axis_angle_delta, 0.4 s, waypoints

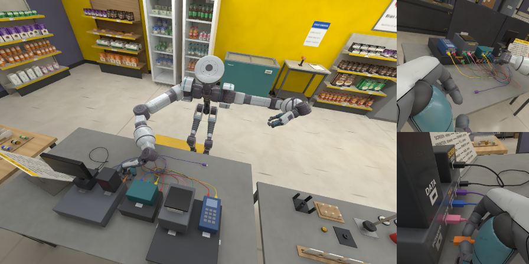R 976 -394 23, 58 -10 -81, -14 -99 3, 0, tips 24 47 133, 27 76 135, 8 55 79. L 443 520 346, -21 -74 -64, -97 26 1, 10, tips 24 -37 133, 26 -80 135, 9 -54 93. Base. Camera 1440 126 1013, -74 -9 -67, -20 98 9

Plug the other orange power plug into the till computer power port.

right position: 0.3 0.0 -0.1; rotation: -0.36 -0.86 0.35 0.2; thumb: 0.4 2.2 -1.3; index: 0.4 -2.1 -1.2; middle: 0.0 0.0 0.0
left position: 0.0 0.0 0.0; rotation: -0.85 -0.50 0.14 0.1; gripper: 1.0; thumb: -0.1 0.0 0.0; index: 0.0 0.0 0.0; middle: 0.0 0.0 0.0
